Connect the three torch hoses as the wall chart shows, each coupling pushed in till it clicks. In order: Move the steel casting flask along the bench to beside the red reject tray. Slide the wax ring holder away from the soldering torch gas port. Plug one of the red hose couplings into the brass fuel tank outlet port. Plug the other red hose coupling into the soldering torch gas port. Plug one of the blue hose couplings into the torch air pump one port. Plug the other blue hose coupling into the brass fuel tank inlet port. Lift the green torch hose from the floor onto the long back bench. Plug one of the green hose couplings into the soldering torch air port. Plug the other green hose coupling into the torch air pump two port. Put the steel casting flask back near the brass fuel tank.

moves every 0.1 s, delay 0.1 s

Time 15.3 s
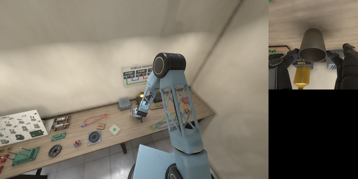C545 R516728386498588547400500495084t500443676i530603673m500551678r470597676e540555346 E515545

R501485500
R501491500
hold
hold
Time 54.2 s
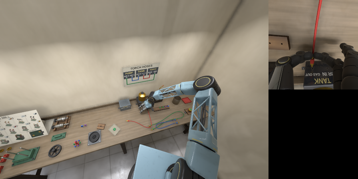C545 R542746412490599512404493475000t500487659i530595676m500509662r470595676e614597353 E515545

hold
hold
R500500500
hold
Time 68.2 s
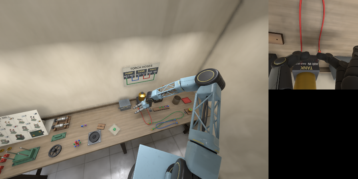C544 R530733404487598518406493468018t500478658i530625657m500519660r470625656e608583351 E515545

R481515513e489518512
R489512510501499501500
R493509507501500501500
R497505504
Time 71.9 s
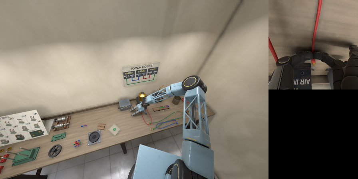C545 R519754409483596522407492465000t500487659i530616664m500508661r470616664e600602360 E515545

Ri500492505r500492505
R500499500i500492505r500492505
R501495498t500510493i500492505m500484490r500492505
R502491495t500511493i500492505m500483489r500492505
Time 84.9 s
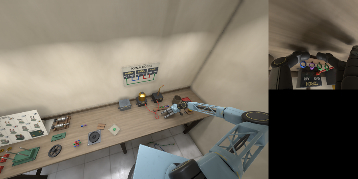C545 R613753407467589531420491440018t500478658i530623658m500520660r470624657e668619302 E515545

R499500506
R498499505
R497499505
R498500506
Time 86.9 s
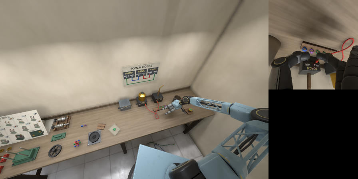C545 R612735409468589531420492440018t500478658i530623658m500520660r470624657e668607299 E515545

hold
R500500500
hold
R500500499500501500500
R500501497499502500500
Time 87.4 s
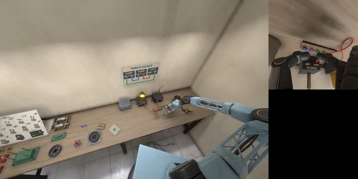C545 R612734409467589531420491440018t500478658i530623658m500520660r470624657e668607299 E515545

R500503493497504501500
R500504490496506502500e498493501
R501505487495508503500e497488501
R501506484493510503500e496486502
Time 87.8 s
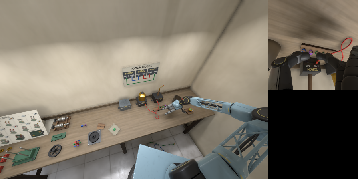C545 R612736406468590529417488445018t500478658i530623658m500520660r470624657e667605299 E515545

R503507480492513504500e495485503
R505507477491515504500e494483503
R507507475490517504500e494480501
R509507472489520504500e492478503
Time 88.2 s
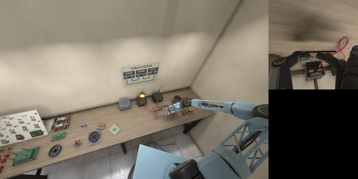C545 R614739398468591526409478464018t500478658i530623658m500520660r470624657e665598300 E515545

R513506470488523503500e490475503
R516505468488525503500e489474503
R519504467488526503500e488472502
R522501466489528502500e487472502
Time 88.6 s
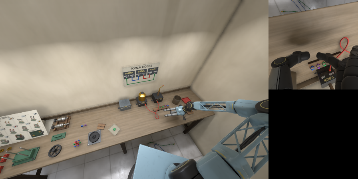C545 R619741385471593521405470500018t500478658i530623658m500520660r470624657e661587301 E515545

R526499466489530501500e487471500
R528497465489532500500
R531496465490533499500
R533493465491534499500
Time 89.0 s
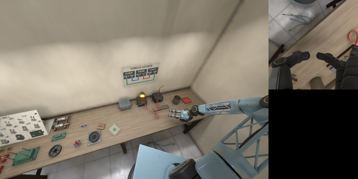C545 R630741370477596518416471547018t500478658i530623658m500520660r470624657e656575301 E515545

R535490464492534498500
R537487465494534497500
R536486466495534497500
R536484467496533496500
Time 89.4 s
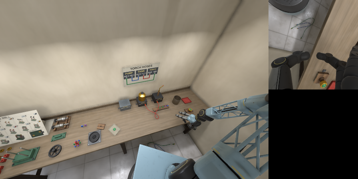C545 R645737355488598517451479585018t500478658i530623658m500520660r470624657e649563299 E515545

R535483467497532496500
R533481469498531495500
R531481470499529495500
R528481473500526495500
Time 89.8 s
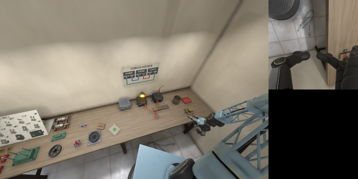C545 R661730340502599516496484599018t500478658i530623658m500520660r470624657e642552296 E515545

R526483474500524495500
R523484477501521496500
R519485481501518496500
R515488483501515497500
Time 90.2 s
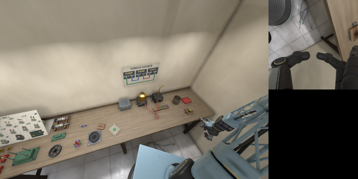C545 R672722329514598515531482593018t500478658i530623658m500520660r470624657e637545294 E515545

R511491488500511497500
R508494491500507498500
R504496495500504499500
hold
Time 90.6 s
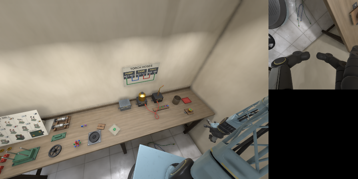C545 R678718323520597513547479586018t500478658i530623658m500520660r470624657e633541294 E515545

R500499500
hold
hold
hold
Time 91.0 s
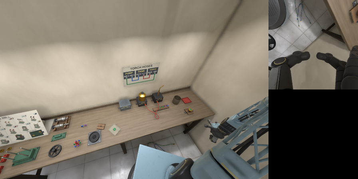C545 R678717323520597513548479585018t500478658i530623658m500520660r470624657e633541294 E515545

R500503500e499503500
R500508500e500508500
R500513500e500513500
R500517500e500518500
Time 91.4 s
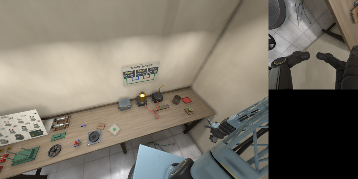C545 R678717323520597513548479585018t500478658i530623658m500520660r470624657e633540294 E515545

R500523500e501522501
R500527500e503526503
R500524500e501523502
R500522500e500522501
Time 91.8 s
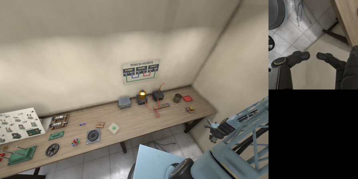C545 R678719323520597513548479585018t500478658i530623658m500520660r470624657e633541294 E515545

R499521500e500521500
R499520500e499520499
R500521500e500521500
R500521500e500521500
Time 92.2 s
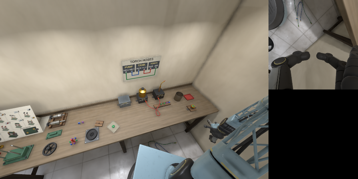C545 R678719323520597513548479585018t500478658i530623658m500520660r470624657e633541294 E515545

R500521500e500521500
R500520500e499520499
R500521500e500522500
R500520500e499521500
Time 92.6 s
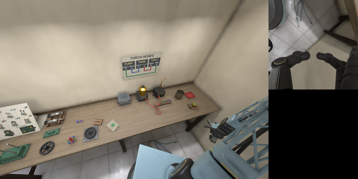C545 R678719323520597513548479585018t500478658i530623658m500520660r470624657e633541295 E515545

R500522500e500521500
R500521500e500521500
R500521500e500521500
R500520500e499520500
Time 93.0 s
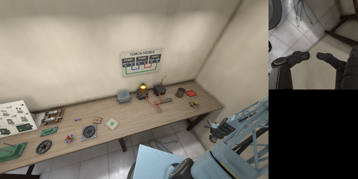C545 R678719323520597513548479585018t500478658i530623658m500520660r470624657e633541294 E515545

R499521500e500521500
R500521500e500521500
R500518500e498519499
R500513500e496515497
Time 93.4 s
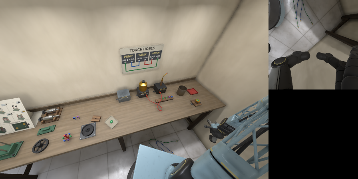C545 R678719323520597513548479585018t500478658i530623658m500520660r470624657e633541295 E515545

R500508500e497509498
R500503500
hold
hold
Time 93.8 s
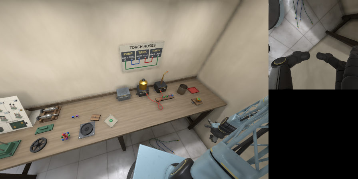C545 R678717323520597513548479585018t500478658i530623658m500520660r470624657e632541294 E515545

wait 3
R500501500
R500503501
R500505502
R500507502501500500500
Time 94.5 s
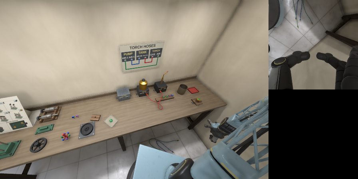C545 R678717323520597513548479585018t500478658i530623658m500520660r470624657e633541294 E515545

R499508503
R499511503
R499514505501500501500
R499515505
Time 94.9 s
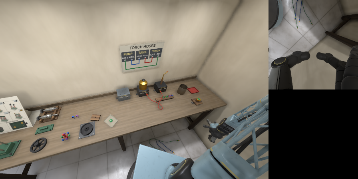C545 R678721324520597514548478585018t500478658i530623658m500520660r470624657e635544296 E515545

R499517505501501500500
R499519506501501500500
R499521506502500501500e515518502
R498523506e517520501
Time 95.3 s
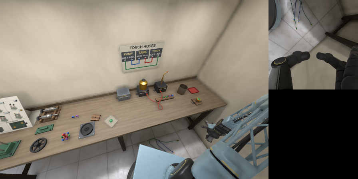C545 R678728327519597515549477584018t500478658i530623658m500520660r470624657e639550298 E515545

R497525506501501500500e516522504
R497526507501501500500e515523505
R497527505502501500500e516524505
R496528504502501500500e516526505
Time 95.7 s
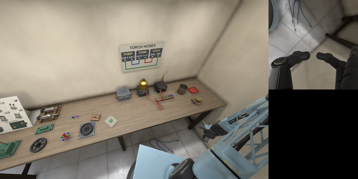C545 R677739329519597516550477584018t500478658i530623658m500520660r470624657e646559300 E515545

R494530504501501501500e516528504
R494531504501502501500e515528504
R494532503e515530504
R493532502500502499500e515531503
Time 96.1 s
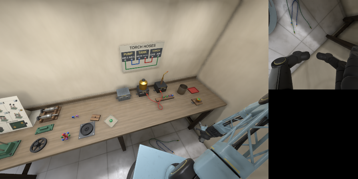C545 R675752331518597517552476582018t500478658i530623658m500520660r470624657e652571303 E515545

R492533501500502500500e515532502
R491533500500502500500e514533502
R491533499500502500500e513534501
R490534498499502500500e512534501
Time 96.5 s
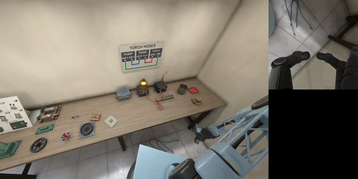C545 R672766332518597517554476581018t500478658i530623658m500520660r470624657e658585304 E515545

R489533497499502500500e511534500
R488533496499502500500e510534500
R486532495498503500500e510534498
R486531494498503500500e508533499
